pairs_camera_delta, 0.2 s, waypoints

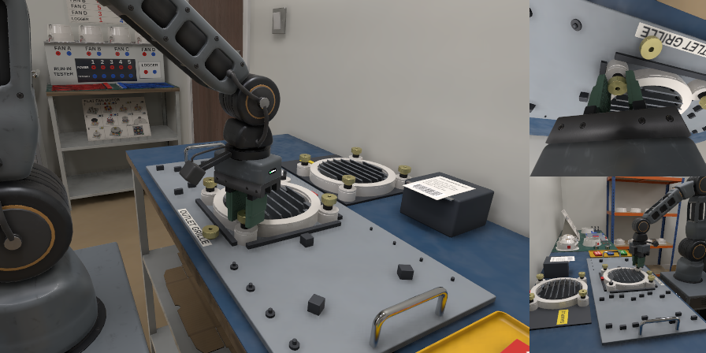R -31 61 600, -4 93 35, -80 -24 55, 26. Base. Camera 1129, 3 -94 -35

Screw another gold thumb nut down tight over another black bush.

position x=+0 y=+0 z=+0 rotation rx=-0.7 ry=+10.0 rz=+4.1 grip=+15 | base forward=+0 left=+0 turn_left=+0.0
